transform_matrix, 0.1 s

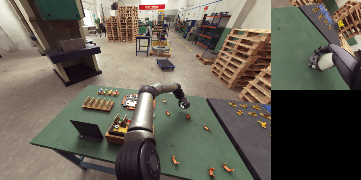R -224 -642 898, 0 0 -100, -98 19 0, 21, tips 12 23 104, 21 57 105, 6 56 105, -8 36 47. Base. Head -80 38. Camera 63 -89 1457, 14 -78 -62, -98 -17 0
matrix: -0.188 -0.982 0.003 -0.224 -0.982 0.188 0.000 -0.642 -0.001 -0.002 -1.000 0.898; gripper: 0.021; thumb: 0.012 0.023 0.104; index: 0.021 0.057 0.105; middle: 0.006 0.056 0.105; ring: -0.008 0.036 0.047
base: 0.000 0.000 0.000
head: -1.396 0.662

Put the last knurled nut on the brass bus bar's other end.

matrix: -0.154 -0.988 -0.005 -0.159 -0.988 0.154 0.000 -0.638 0.001 0.005 -1.000 0.903; gripper: 0.006; thumb: 0.013 0.033 0.102; index: 0.019 0.051 0.104; middle: 0.005 0.050 0.103
